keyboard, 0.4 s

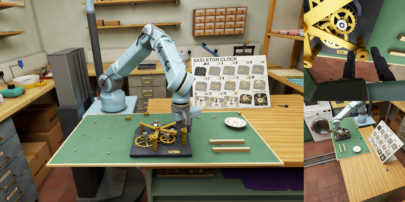R 89 395 655, 0 100 1, 94 0 33, 32. Base. Camera 482, -2 38 93, 100 5 0

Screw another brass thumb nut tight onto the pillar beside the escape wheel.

> d8 s10 q49
